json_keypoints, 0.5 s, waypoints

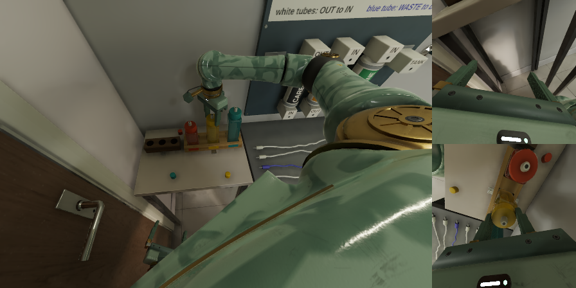R 458 -316 981, 1 0 -100, 100 4 1, 48. L 285 34 726, 68 -62 -39, -73 -52 -46, 110. Base. Head -39 54. Camera 102 -46 1427, 46 -37 -81, -63 -78 0
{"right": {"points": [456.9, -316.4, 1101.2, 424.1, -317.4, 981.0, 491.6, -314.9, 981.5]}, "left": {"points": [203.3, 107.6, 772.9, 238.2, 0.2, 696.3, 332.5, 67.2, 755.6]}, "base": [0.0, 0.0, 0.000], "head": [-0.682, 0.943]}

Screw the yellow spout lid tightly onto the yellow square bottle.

{"right": {"points": [457.3, -315.3, 1101.3, 416.8, -318.6, 981.2, 498.2, -312.9, 981.3]}, "left": {"points": [203.2, 107.6, 772.9, 238.1, 0.2, 696.3, 332.4, 67.2, 755.6]}}
